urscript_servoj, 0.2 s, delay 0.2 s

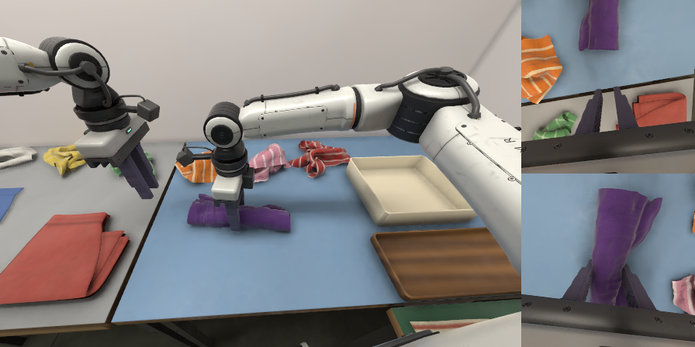R joints 99 19 -100 94 98 -82 5, 445 -40 16, -1 0 -100, 93 -36 -1, 49. L joints 118 27 -117 84 -63 81 -55, 513 152 103, 0 -1 -100, -97 24 0, 23. Torso joints 209. Base. Head -15 42. Camera 151 -22 425, 72 -19 -67, -26 -97 0
servoj([1.7198, 0.3233, -1.7527, 1.6457, 1.7086, -1.4296, 0.0953]) # right
rq_move(157) # right
servoj([2.0673, 0.4708, -2.0401, 1.4674, -1.0993, 1.4066, -0.9572]) # left
rq_move(210) # left
set_torso([0.209])
set_base([0.000, 0.000, 0.0000])
set_head([-0.2632, 0.7322])

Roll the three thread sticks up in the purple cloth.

servoj([1.7498, 0.3803, -1.7314, 1.7313, 1.7240, -1.4542, 0.1080]) # right
rq_move(168) # right
set_base([0.000, 0.000, 0.0004])
set_head([-0.2643, 0.7322])
